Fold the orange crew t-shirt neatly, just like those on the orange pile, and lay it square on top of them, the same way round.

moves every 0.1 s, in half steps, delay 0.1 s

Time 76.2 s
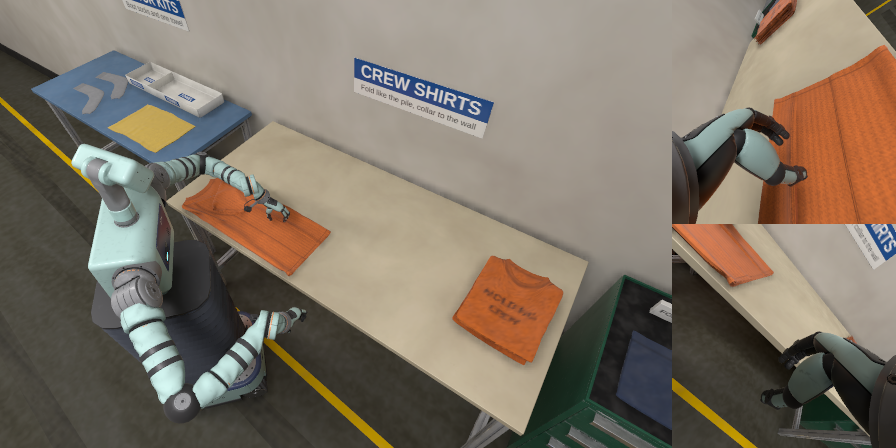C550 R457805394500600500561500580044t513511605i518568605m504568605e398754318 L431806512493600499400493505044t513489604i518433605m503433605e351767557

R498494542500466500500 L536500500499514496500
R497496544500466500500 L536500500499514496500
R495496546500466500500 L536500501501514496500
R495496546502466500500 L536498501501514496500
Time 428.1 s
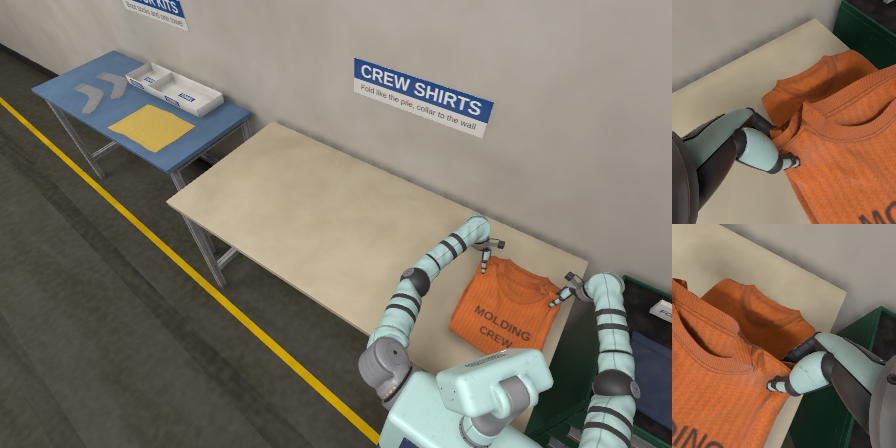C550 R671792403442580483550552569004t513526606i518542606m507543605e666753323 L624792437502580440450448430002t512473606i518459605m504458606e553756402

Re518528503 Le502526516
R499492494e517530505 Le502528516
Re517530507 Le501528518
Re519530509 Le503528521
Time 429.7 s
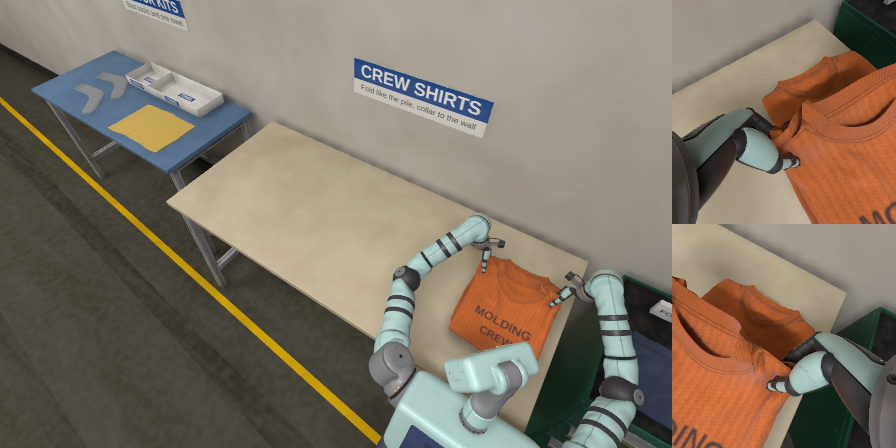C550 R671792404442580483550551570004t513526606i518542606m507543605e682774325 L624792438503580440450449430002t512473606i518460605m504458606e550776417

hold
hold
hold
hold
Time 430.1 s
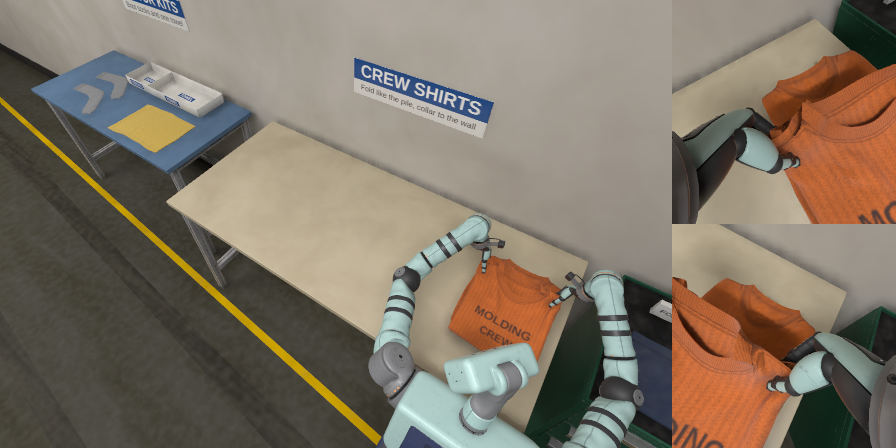C550 R671792403442579483550552569004t513526606i518542606m507543605e681774326 L624792438502580439450448430002t512473606i518460605m504458606e550776417

hold
hold
R500498498
hold
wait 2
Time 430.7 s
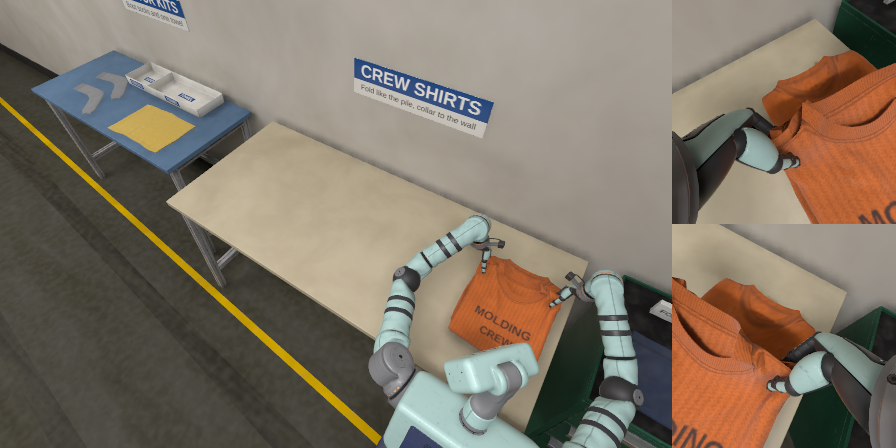C550 R671792404442579483550552569004t513526606i518542606m507543605e681774326 L624792438502580439450448430002t512473606i518460605m504458606e550776417

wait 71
R500496500 L500496500
R504496503 L504498503
R505498505 L505498507
R507498507 L507498509
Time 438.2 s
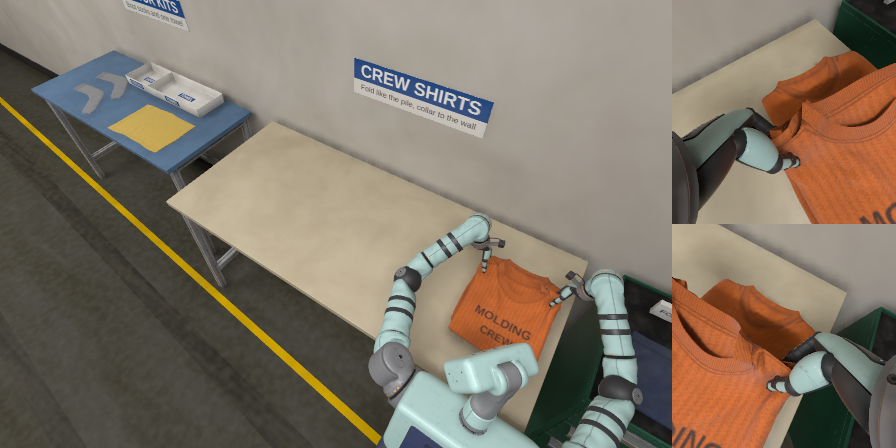C550 R672792404442579483550552569004t513526606i518542606m507543605e681774326 L625792438502579439450448430002t512473606i518460605m504458606e551776417

R507498509 L507498507
R507498509 L507496507
R509498509502500498500 L508496511502500498500
R510498512 L510498512
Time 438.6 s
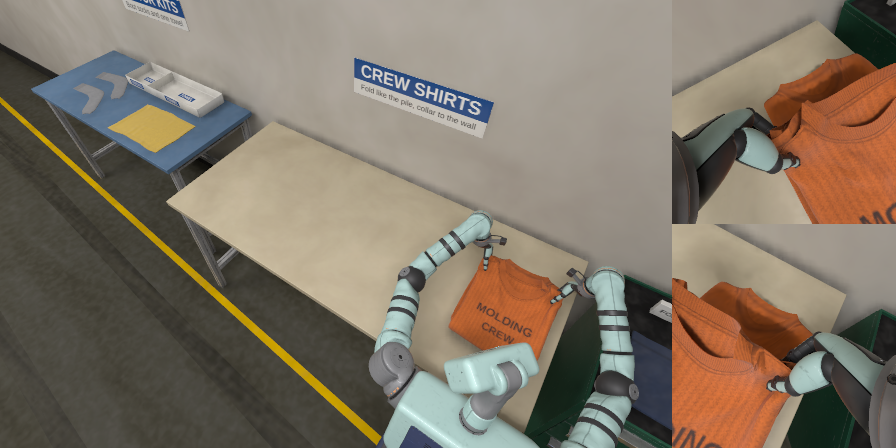C550 R674793407442579483550552569004t513526606i518542606m507543605e679773329 L627792441502579439450448430002t512473606i518460605m504458606e554775416

R510500512 L510500512
R510500512502502498500 L510500514502500498500
R510500514 L510500514
R510502514502500498500 L510502512502500498500
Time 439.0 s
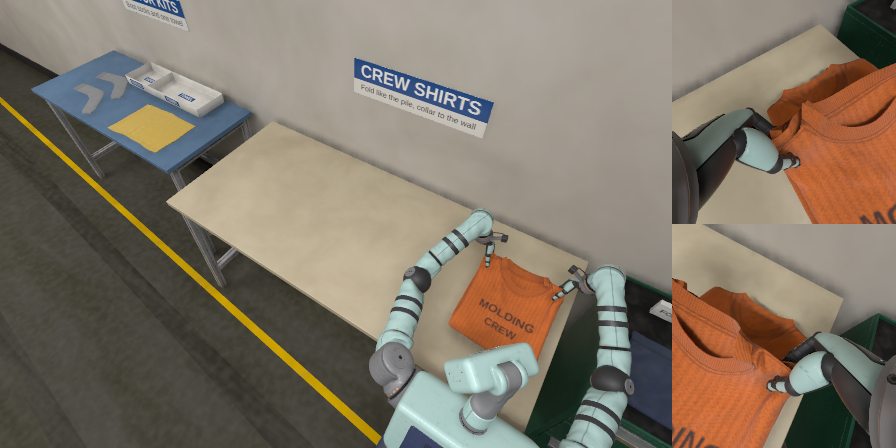C550 R677793411442580484551550570004t513526606i518542606m507543605e676771331 L629793445503580440449450430002t512473606i518460605m504458606e558773415

R510504512505500497500 L510502512505500497500
R510504512507500495500 L510504514507500497500
R511506510507500495500 L510506514507500495500
R511506510507500495500 L510506512509500495500
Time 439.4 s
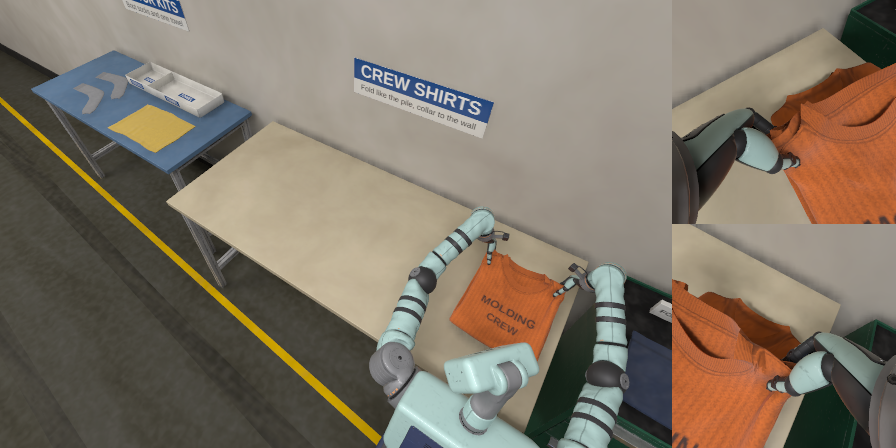C550 R680795415444582487552547572004t513526606i518542606m507543605e673769334 L632795449505582442448453429002t512473606i518459605m504458606e562772413

R509506509507500495500 L509508509509500495500
R507508507505500495500 L507508507507500495500
R505510505505500497500 L505508505505498497500
R503510505505500497500e495508507 L505508505505498497500
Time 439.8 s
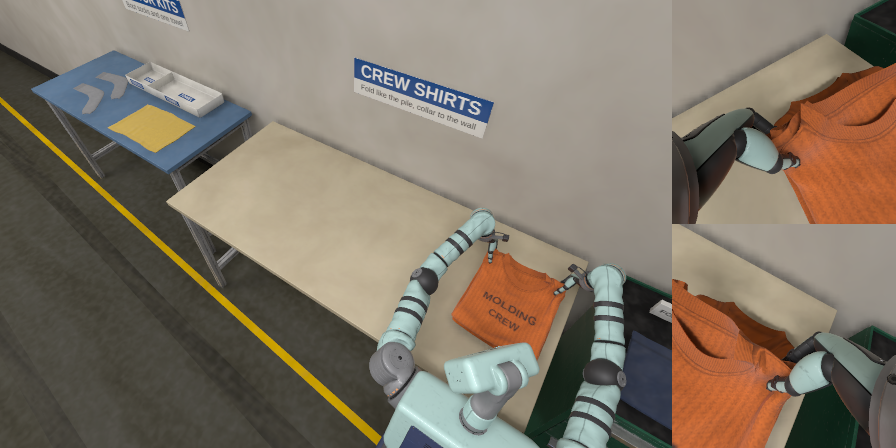C550 R682798418447584490553542573004t513526606i518543606m507543605e672768335 L635798452507584447447458426002t512473606i518459605m504458606e563772413

R504510503505500497500e495510507 L504510503505500497500
R504510503504500499500 L504510503
R502506500504500499500 L502506502502500498500
R501508496 L500508498502500498500
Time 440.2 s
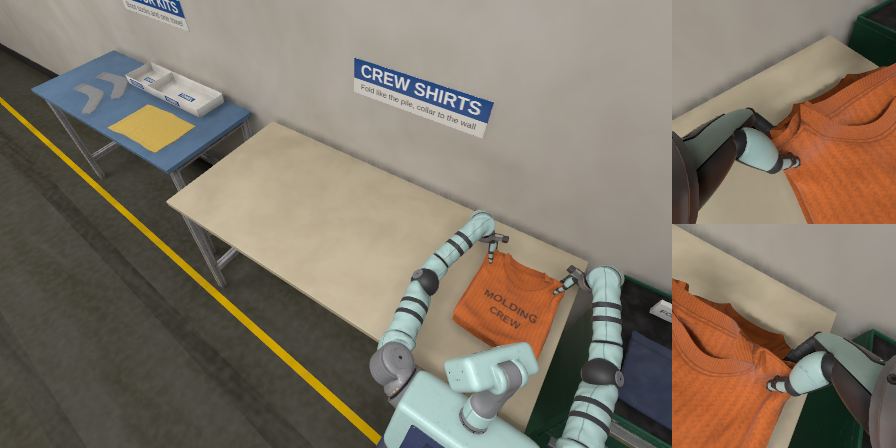C550 R684800420448585492554539575004t513526606i518543606m507543605e671770336 L636800454509585448446460425002t512473606i518459605m504458606e564774413

R499508496502500498500 L500508498502500498500
R498506498 L500506498502500498500
L498502498
hold
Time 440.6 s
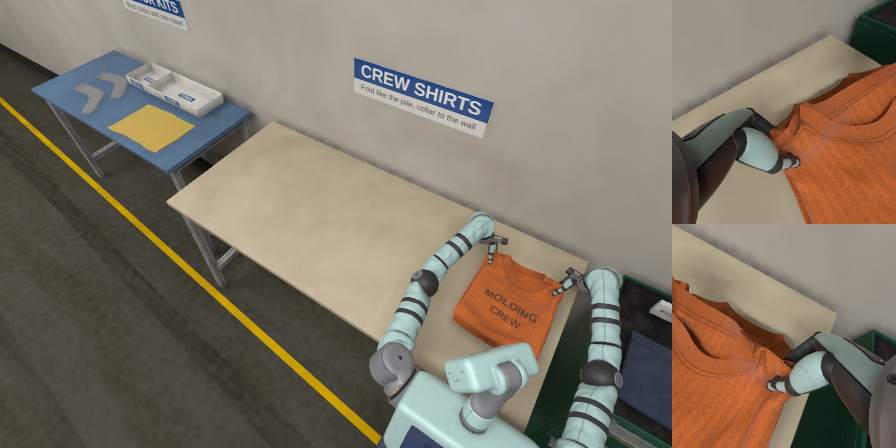C550 R684803420449586493554538575004t513526606i518543606m507543605e672772336 L637803454510586450446462425002t512473606i518459605m504458606e564775412

R497496493
hold
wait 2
R497498493
hold
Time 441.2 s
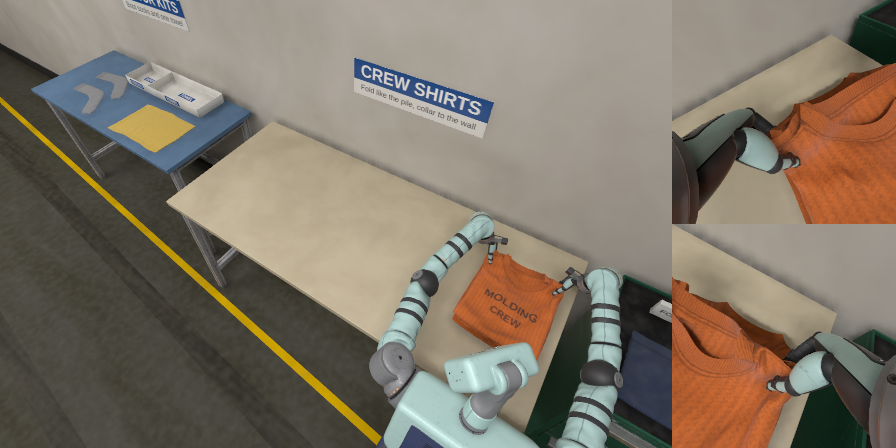C550 R684803420449586494554538575004t513526606i518543606m507543605e671772336 L637803454510586450446462425002t512473606i518459605m504458606e564775412

hold
R497496493
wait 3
R499500496 L499500496
R500502498502500498500 L500502498502500498500
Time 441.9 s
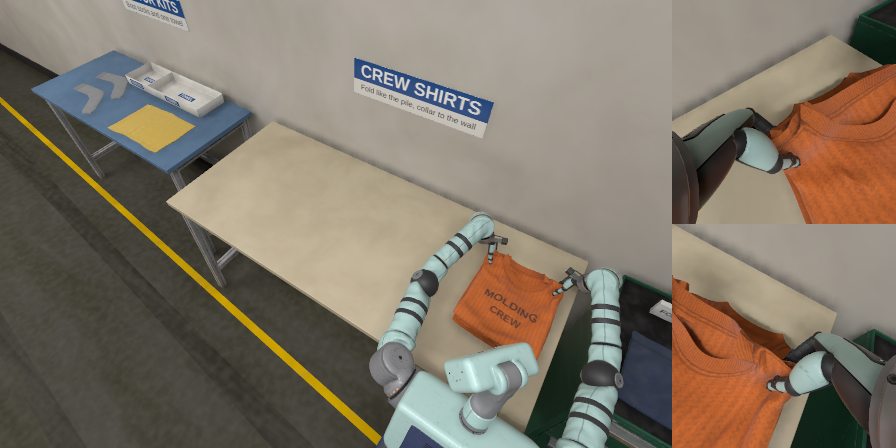C550 R684803420449586494554538575004t513526606i518543606m507543605e672772335 L637803454510586450446462425002t512473606i518459605m504458606e564775412

R500504498 L500504500
R500504498502500498500 L500504500502500498500
R502506498502500498500 L502506500503500496500
R502508500504500499500 L502506500505500497500
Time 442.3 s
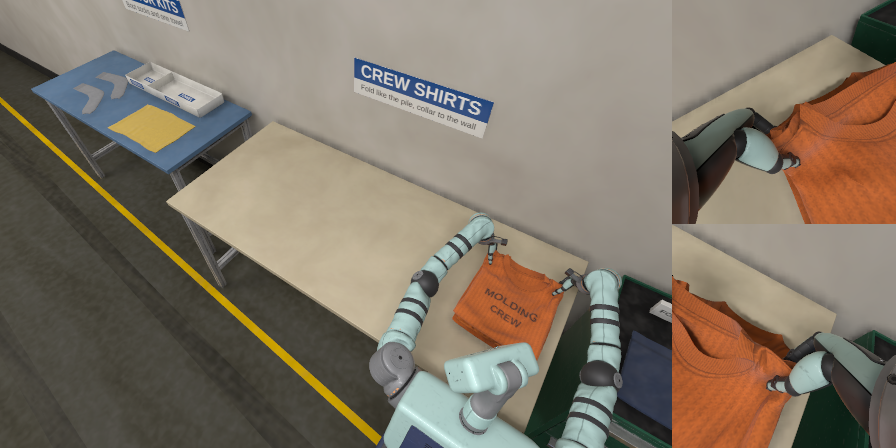C550 R685804421450587495554536576004t513526606i518543606m507543605e672773335 L638804455511587451445464424002t512473606i518459605m504457606e564776412

R500506500504500499500 L502506500
R500506498502500498500 L502506500502500498500
R500504498502500498500 L502504500502500498500
R500504498502500498500 L500504500502500498500
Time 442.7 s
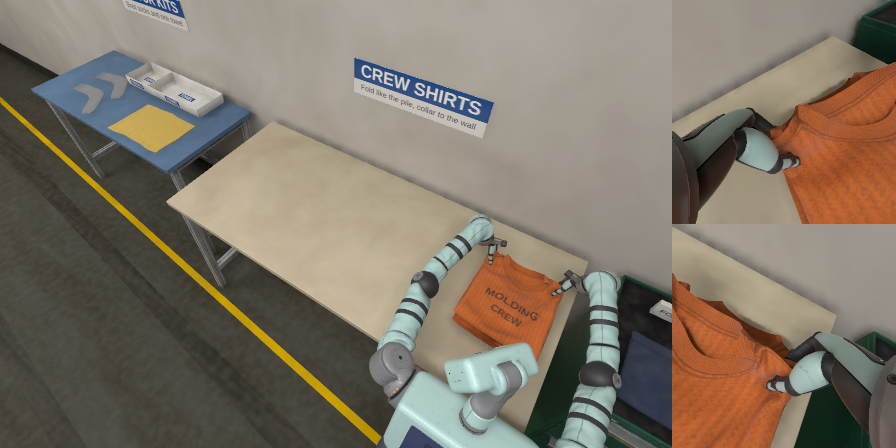C550 R686807422451587497555534577004t513526606i518543606m507543605e671774335 L639806456512587453445467424002t512473605i518459605m504457606e565777412

hold
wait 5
Rt503535484i497482491m497491495 Lt504468486i497519490m500509494
Rt500514495i499501499m497505500 Lt501488496i499500499m499493499
Rt499485499i500525501m498523501 Lt500516500i500472502m498475501
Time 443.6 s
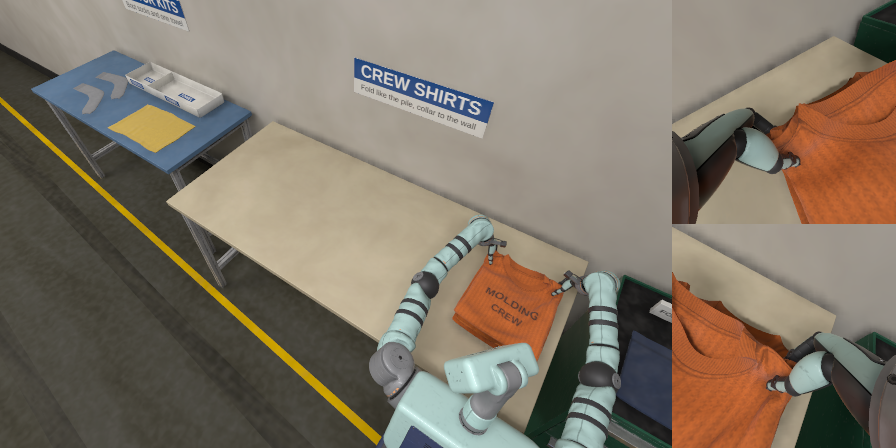C550 R686807422452588497555533577004t513526606i518543606m507543605e671774336 L639807457513588453445467423002t512473605i518459605m505457606e565777412

Rt499473499i500534500m498532500 Lt500528499i500468500m498467499
Rt500469498i499531498m498529499 Lt500531498i499471498m499473498
Rt500482499i499517498m499516499 Lt500518499i499483498m500485498
Rt500494499i499505499 Lt500506499i500493499
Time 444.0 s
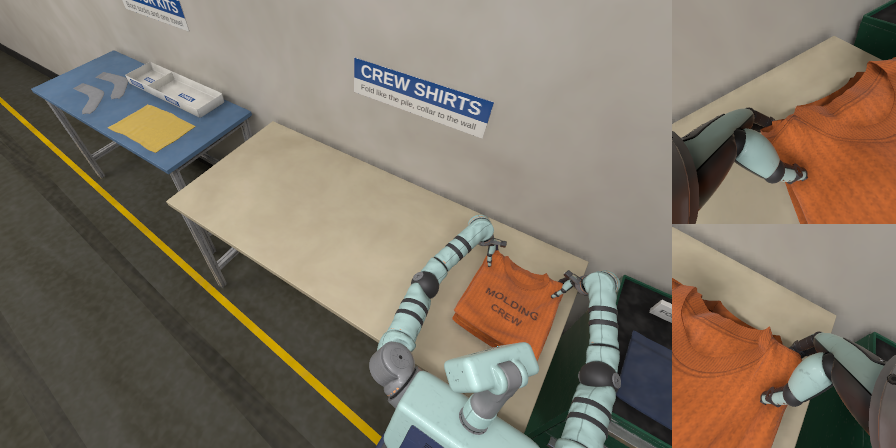C550 R686807423452588497555533577055t513506606i518574606m504573606e671774335 L639807457513588453445467423054t512494605i518429606m503427606e565777412

Lt501500500
Rt500501500i500499500 Lt500499500
hold
hold
R497496495m500500499
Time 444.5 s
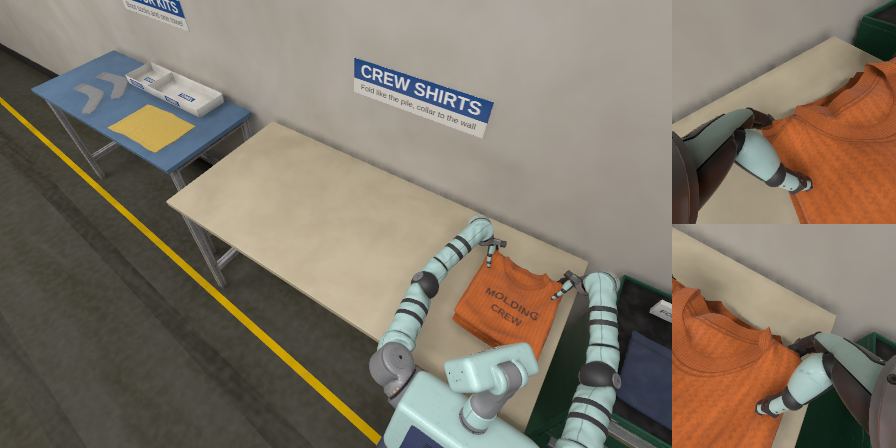C550 R686807423452588497555533577065t513500605i517578605m504578606e671774335 L639807457513588454445467423066t513500604i518422605m503421605e565777412

hold
hold
hold
hold
Rm500500501
Lm501500500
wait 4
Lm499500500
L497496493
hold
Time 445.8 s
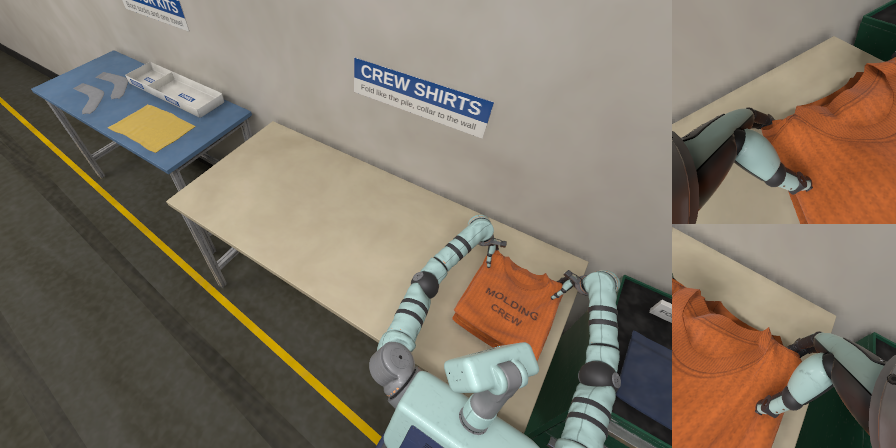C550 R686807423452588497555533577065t513500605i517578605m504578606e671774336 L639807457513588454445467423066t512500604i518422605m504421605e565777412

hold
R499498494t500497500i500503500m500503500 L496498497t500502500i500498500m500498500
R501498492t500493500i500507500m500507500 L494498497t500507500i500494500m500492500
R501496492502500498500i500507500m500508500 L494496499502500498500i500494500m500490500
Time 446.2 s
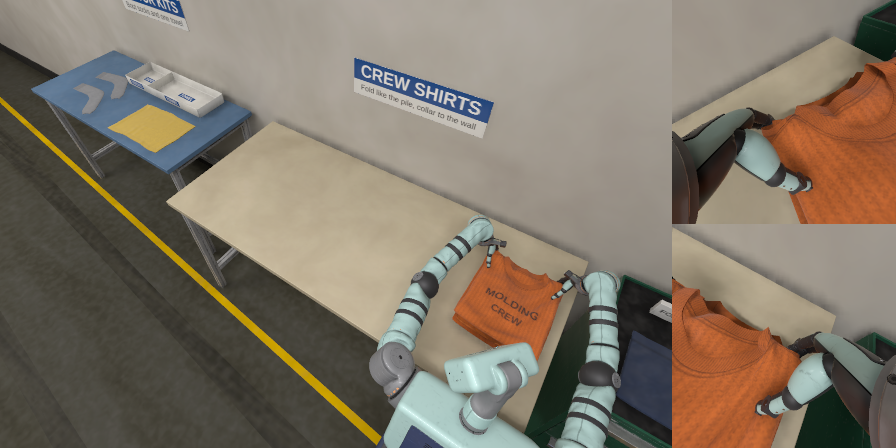C550 R687807423452588497555533577068t513499605i517580605m504579606e671774336 L639807457513588454445467423068t512501604i518421605m503421605e564777412

R503498492m500508499 L494498501i500495500m500491500
R503498492 L494498501m500494500
R505498491m499504499 L492498501m500496500
R505498491502500498500 L492498501502500498500
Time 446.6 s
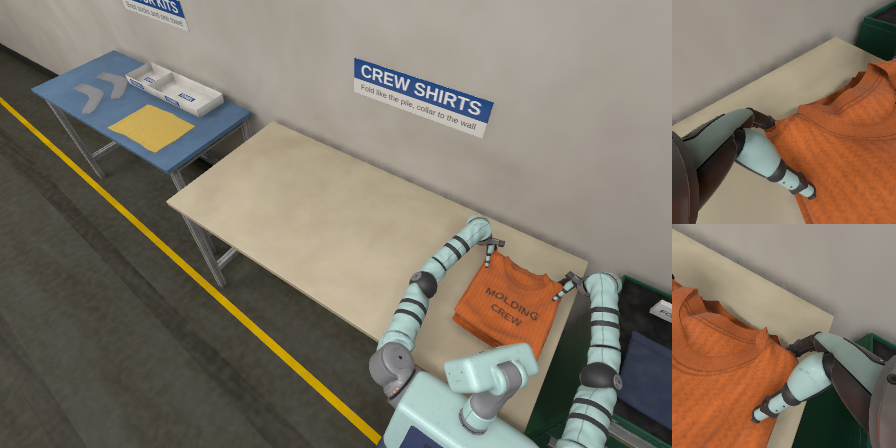C550 R688807422453588498555531577080t513493604i517586605m504587605e672774335 L638807458513588454444469423081t512507604i518414605m504412605e564777412

R505496491 L491496503m500501500
R508496489m499501500 L490494502502500498500m500503500
R508496487502500498500m499500500 L488494502m500504500
R508496487m500498501 L487496504502500498500
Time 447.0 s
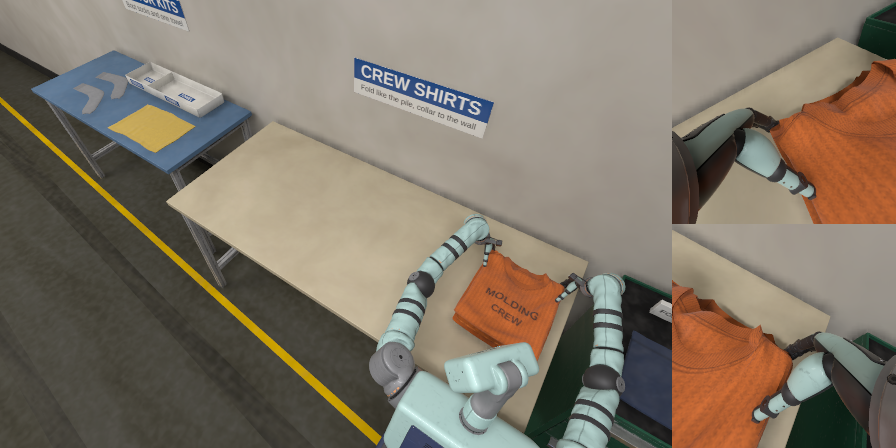C550 R690807421454589499556530578081t513493604i517586605m503588605e674775334 L636807459514589456444471423081t512507604i518414605m504412605e562778413

R508496487502500498500 L487496504
R510496487m501498500 L487496506502500498500
R510496487502500498500 L485496506
R512494488m500499500 L483494507502500498500
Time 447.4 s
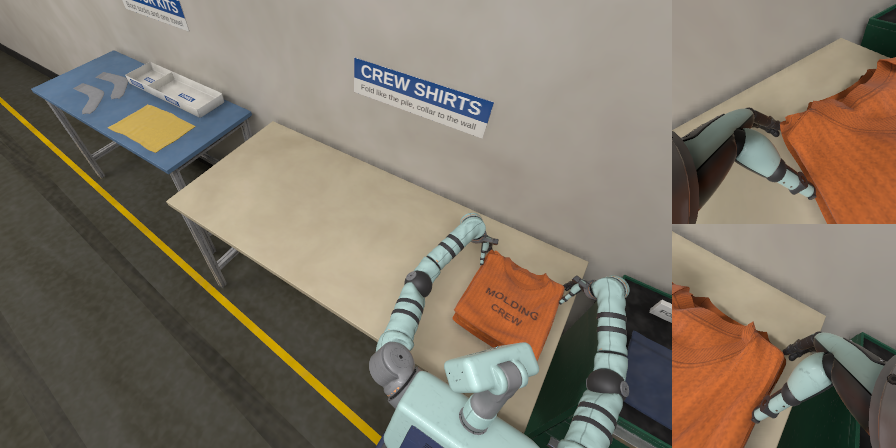C550 R692807419455589500556528578080t513493604i517586605m503587605e676777331 L634807461515589457444472422080t512507604i518414605m504414605e560779414

R514494486504502499500 L482494511502500498500
R515492484 L480494511502500498500
R517492482502500498500 L478492509502500498500
R517492482 L479490507502500498500
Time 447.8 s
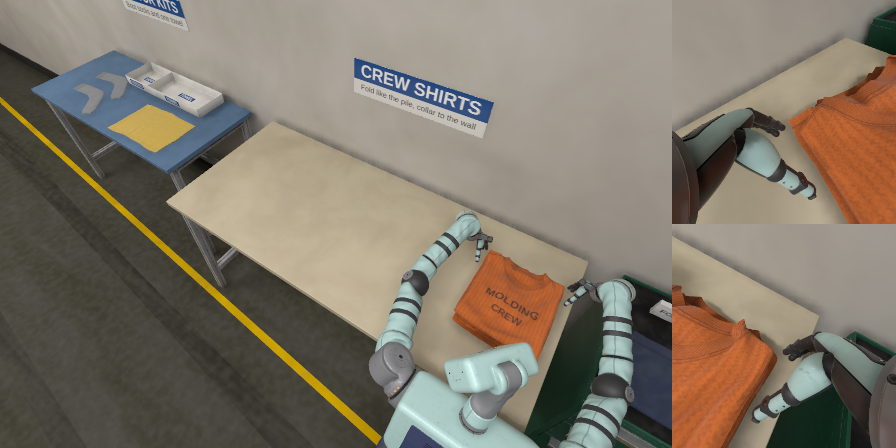C550 R696806417456590503557525578080t513493604i517586605m503586605e679778329 L630806465516590459443474422080t512507604i518414605m504414605e557779415

R513492482502500498500 L479490505502500498500
R509488479 L482488499
R508484477 L483484493502500502500
R504478476498498498500 L481478491
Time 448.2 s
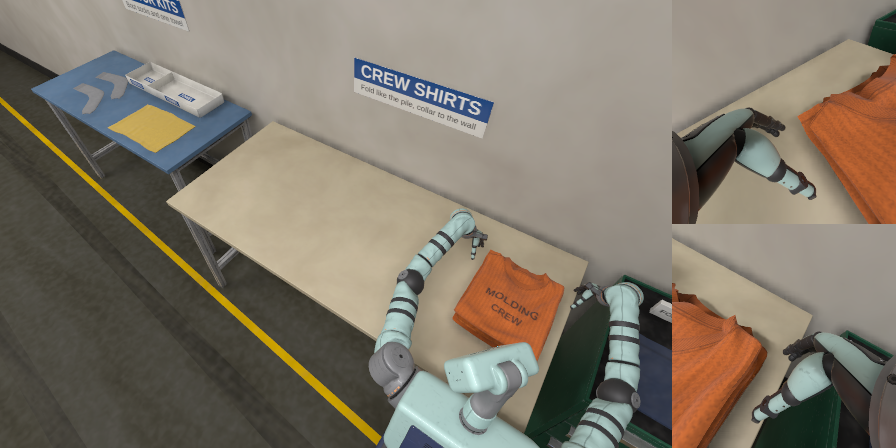C550 R700805414457590504557524578080t513493604i517586605m503586605e682779325 L626805466517590460443476421080t512507604i518414605m504414605e554780416

R500470474496498497500 L481472489502500502500
R496464473496498497500 L478466486501502504500
R494462473496498497500 L476462486501502506500
R492464472494498497500 L476462484501502506500
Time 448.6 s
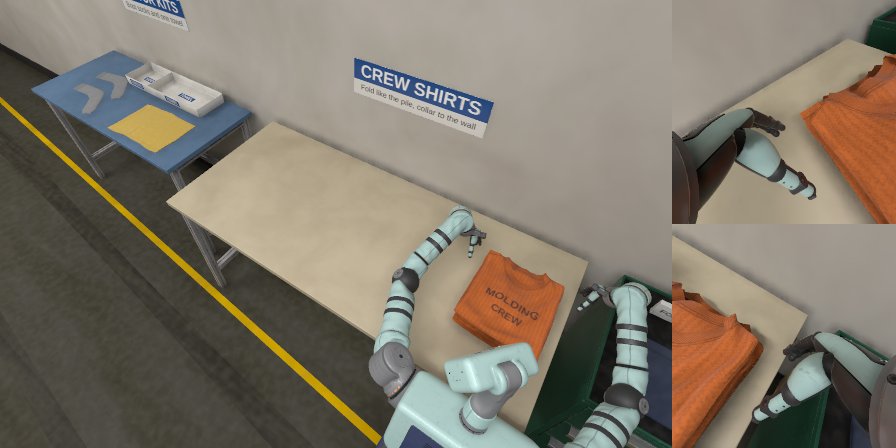C550 R700799408459591501557524579080t513493604i517586605m503586605e685778322 L622799464514591461443475421080t512507604i518414605m504414605e550779417

R492464471494500497500 L478464483501502504500
R492466472496500497500 L476466482501500504500
R490468472496498497500 L477468480501500504500
R486470470496498499500 L477470476499502504500
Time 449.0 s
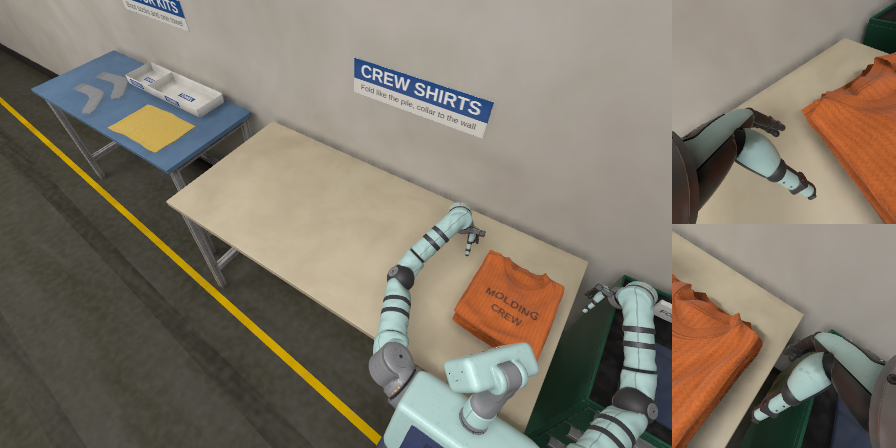C550 R699792403461592498557525578080t513493604i517586605m503586605e687776318 L617792461510592463444474421080t512507604i518414605m504414605e546776418

R484472469496498499500 L478472474499502504500
R482474469 L478472472
R482474469496500499500 L478474470500500502500
R481474469496500499500 L479474468499502504500
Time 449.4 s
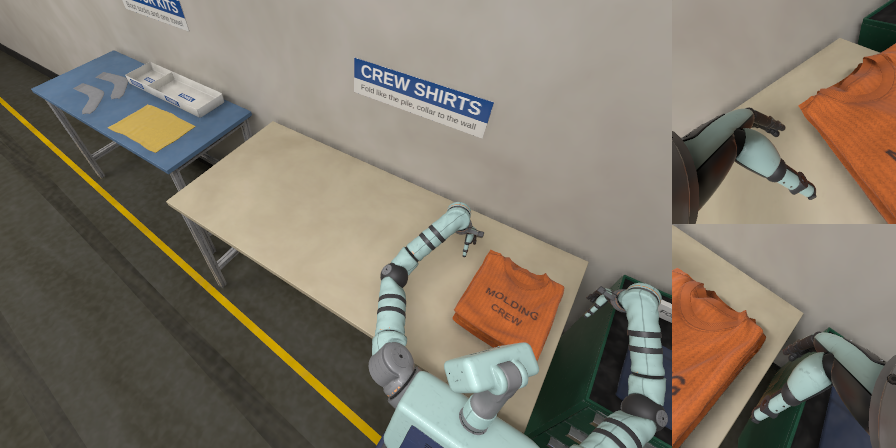C550 R695786396462592496557527578080t513493604i517586605m503586605e690774314 L612786456508593463444473422080t512507604i518414605m504414605e540775420

R477474468 L479474468
R479478468498498500500 L481476469500500502500
R478478470496498499500 L483478467499500504500
R478478472 L484478469
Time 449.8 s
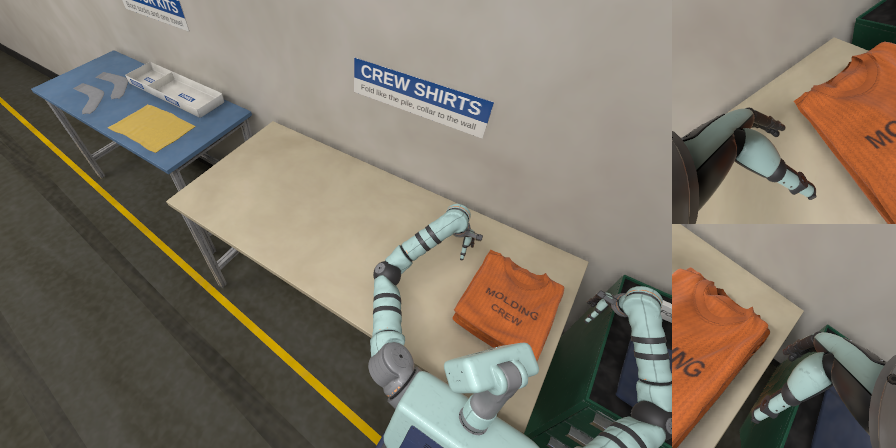C550 R690781390463593494556527578080t513493604i517586605m503586605e693771309 L608781449506593463444472422080t512507604i518414605m504414605e534773420

R480480473498500500500 L484480471500502502500
R481482477 L484482473
R481484479498498500500 L486482476500500502500
R483484479 L488484476
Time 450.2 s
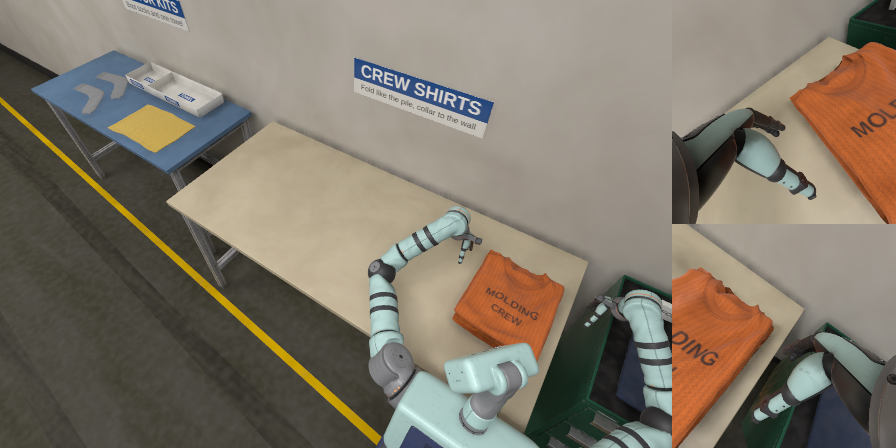C550 R686778384464593493556528578080t513493604i517586605m503586605e695768305 L604778443504593463444472422080t512507604i518414605m504414605e529770420

R487486482498500500500 L489488480
R492492489 L494492487
hold
L498496498
